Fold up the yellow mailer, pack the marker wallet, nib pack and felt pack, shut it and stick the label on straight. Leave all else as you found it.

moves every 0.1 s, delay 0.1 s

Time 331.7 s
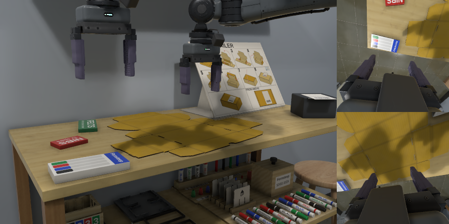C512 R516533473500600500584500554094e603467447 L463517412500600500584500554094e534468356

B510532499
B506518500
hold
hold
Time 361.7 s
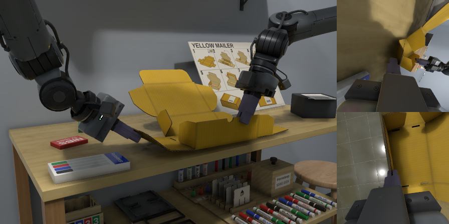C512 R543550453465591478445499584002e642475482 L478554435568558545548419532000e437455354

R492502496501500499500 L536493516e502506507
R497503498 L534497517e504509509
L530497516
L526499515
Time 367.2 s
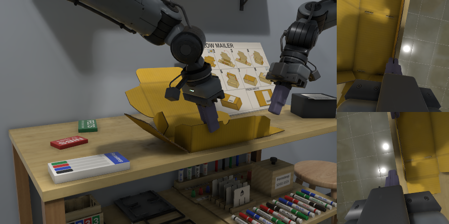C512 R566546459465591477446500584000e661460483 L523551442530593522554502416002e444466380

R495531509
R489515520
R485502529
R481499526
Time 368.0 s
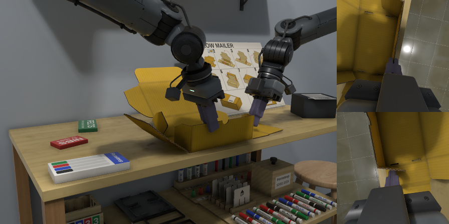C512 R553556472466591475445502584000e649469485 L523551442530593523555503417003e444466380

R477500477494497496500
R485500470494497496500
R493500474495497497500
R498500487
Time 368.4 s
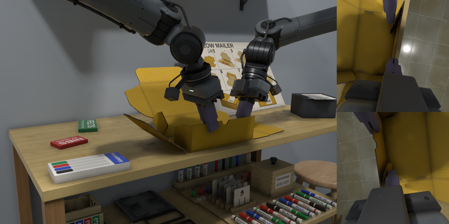C512 R544556461472590466442512580000e636475485 L523551442530593522554503416003e444466380

hold
hold
R497486510503503504500
R495471523506505508500
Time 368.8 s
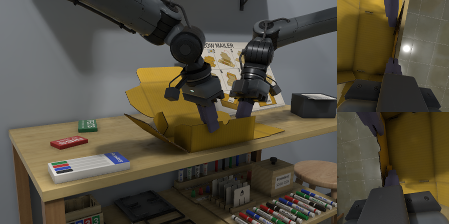C512 R543555460472590466442512580000e634476485 L523551442530593522554502416003e444466380

R502466530503506508500
R509469531498505508500
R517482533493503507500
R524496536491502505500
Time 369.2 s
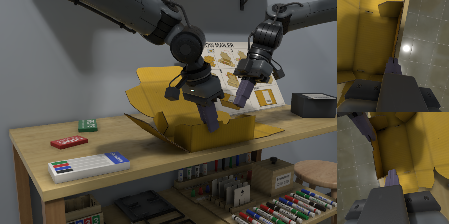C512 R545541473458586470447504585000e645469488 L523551442530593522554502416002e444466381

R526503537490501504500
R525505537490500504500
R516508539490500503500
R505512538491500502500
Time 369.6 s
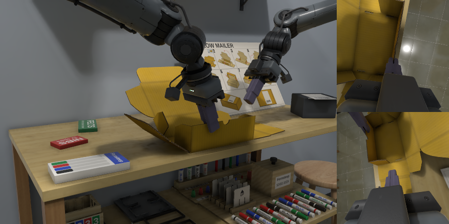C512 R556543490453578458448514584000e652462490 L523551442530593522554502416002e444466381

R491516537493500500500
R481519534495499498500
R475520531496499498500
R474521526496499498500e435495519
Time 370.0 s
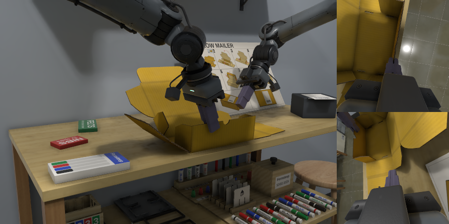C512 R551550506453573450447522582000e635464497 L523551442530593522554502416002e444466381

R473520511e445495512
R473517496500500499500e464503500
R484514481
R497507476
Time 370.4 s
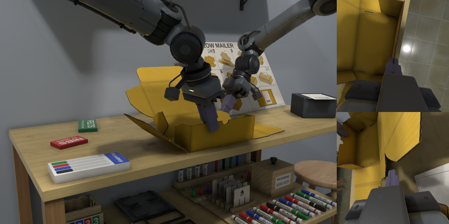C512 R539558508455571447446526580000e612464501 L523551442530593522554502416002e444466381

R508499480504503502500
R513493483509506505500e563510480
R514491483512506507500
R511491480514505508500
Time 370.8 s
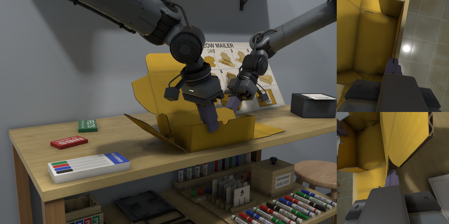C512 R542557500449574456450516585000e628468495 L523551442530593522554502416002e444466381

R504490479515504508500
R498491477515503508500
R491493478515502505500
R486495479515502502500
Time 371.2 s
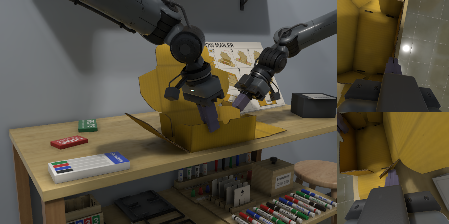C512 R543553490439575476454491588000e648468486 L523551442531593522553502416002e444466381

R481497482514503499500
R478501484513504495500
R475505488511505492500
R474509491509505492500
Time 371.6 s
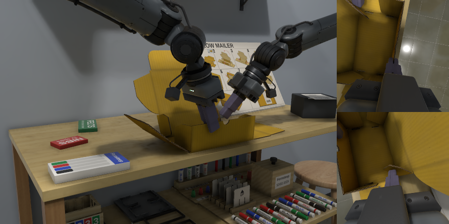C512 R535552483442581496458474587000e649472480 L523551442530593522555502416002e444466381

R474513496508504493500
R477517500508503494500
R484512501506502496500
hold
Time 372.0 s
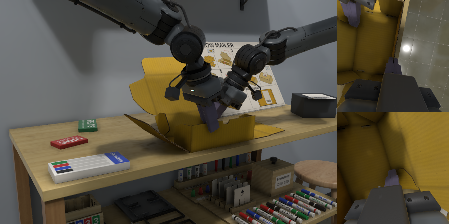C512 R524558482450586509460468586000e636480477 L523551442530593522555502416002e444466381

R510494495498499499500
R524482488493497498500
R529473489490496496500
R526469493490495494500
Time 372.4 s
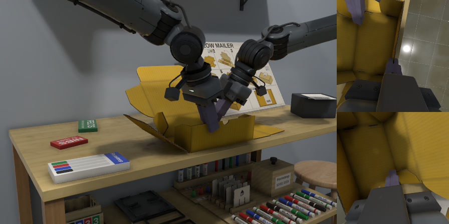C512 R530553478453588503457474586000e639479477 L523551442530593522555502416002e444466380

R519466499490494492500e496483526
R514464505489494491500e485482532
R510474507493496493500
R505490503497498496500
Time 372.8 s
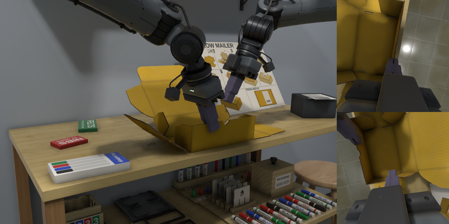C512 R537539479463592487449491585000e639472487 L523551442530593522554502416002e444466381

hold
hold
hold
hold
hold
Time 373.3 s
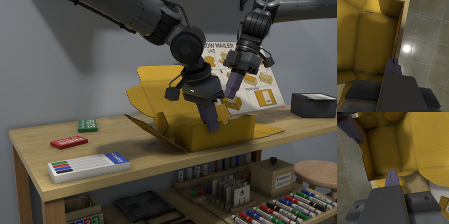C512 R538538479465592485447494585000e637471489 L523551442530593522554503416002e444466381

hold
R499500501
hold
R500500500
hold
R500501503499500499540
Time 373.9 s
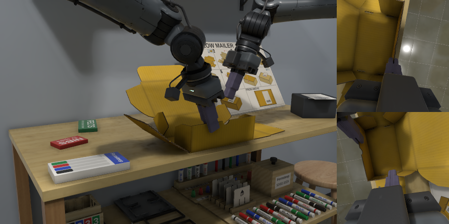C512 R538538479465592485447494585000e636471489 L523551442530593522554502416002e444466381

R500504512499500498540
R499507520498499497540
R499509522498498496540
R498509519498499497540
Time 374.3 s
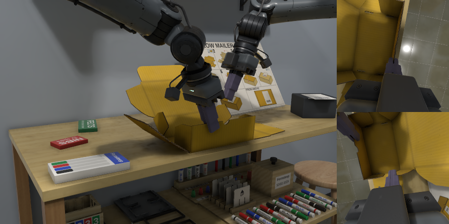C512 R538539484468593483447497585000e634471491 L523551442530593522554502416002e444466381

R500509511499499498540
R500509505500499499532
R500510501500500499500
R501509499
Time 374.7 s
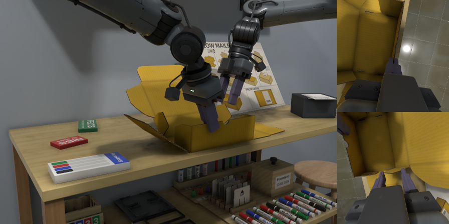C512 R538544489471594481445500584052e630471492 L523551442530593522554502416002e444466381

R504504494
R507500489
R508500488
R509501487
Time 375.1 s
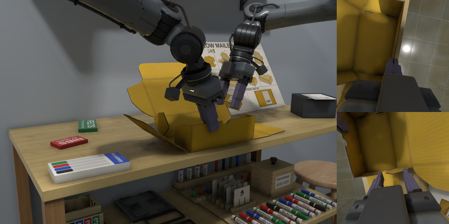C512 R539545487472594481445500584055e631471491 L523551442530593522554502416002e444466381

R509502487500500500500
R508503488
R508504488501501501500
R508505488502501501500
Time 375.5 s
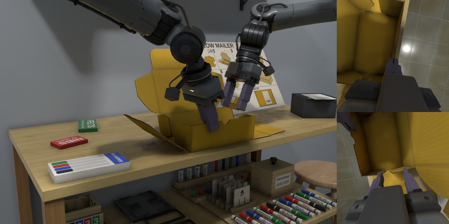C512 R543546482471594481445500584055e636472489 L523551442530593522554502416002e444466381

R508507488502501501500
R505507491 L501500500500500500516
R504505495
hold
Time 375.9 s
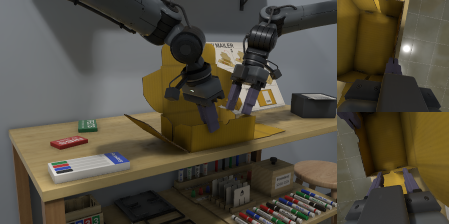C512 R545547478469594485447496585054e641472486 L523551442530593522554502416002e444466380

hold
hold
hold
L500500499
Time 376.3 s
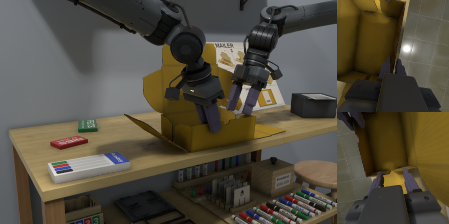C512 R545548477469594484447497585055e641472486 L523551442530593522554502416018e444466381

hold
L500495498
L498478498499498499500
L491465496499495496500
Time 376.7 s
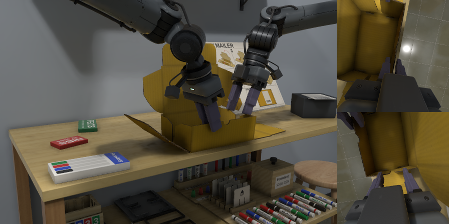C512 R545548477469594484447497585055e641472486 L523549442531593522555502416018e444466381

L478467490498489491500
L467473483497484487500e475469456
L460479481496481485500e478464449
L458484482494479484482
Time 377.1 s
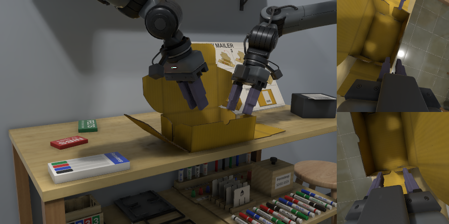C512 R546548477469594484447497585055e641472486 L512535437539588526569490428018e436456369

L461492484492478484500
L463498487490477484500
L464500489489477485500
L464501489489478485500
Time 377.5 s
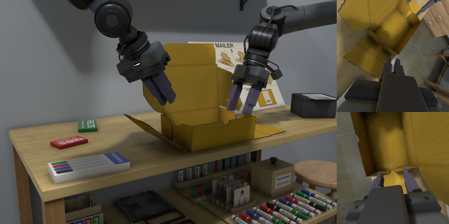C512 R546548477469594484447497585055e641472486 L494532431550581530584464459004e431443351

L464502489489478485500
L464503489489478485500
L466504490489478485500
L469509492488479484500
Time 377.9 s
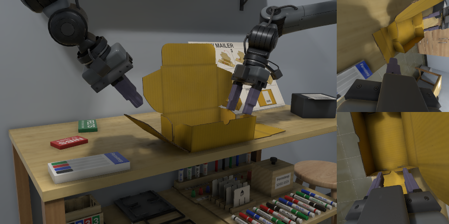C512 R546548477469594484447497585055e641472486 L478532427557574535580440496000e431436342

L477522496489481483500
L487533502491483483500
L500539507492486485500
L511536511495490489500
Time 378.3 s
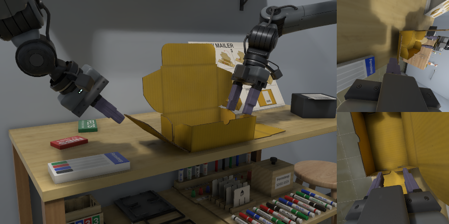C512 R546548477469594484447497585055e641472486 L469543427565564541559424527000e432441343

L522527515499495493500e508526519
L524517515501499497500
L514507509
L504502500500500500500
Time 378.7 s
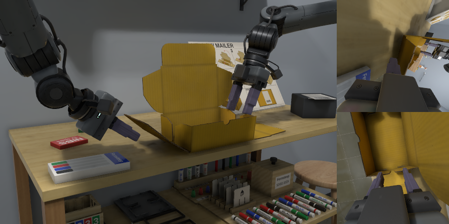C512 R546547477469594484447497585055e641472486 L478554433568558544549419532000e436453352

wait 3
L500500499
hold
L500500498
hold
hold
L505500502500500499540
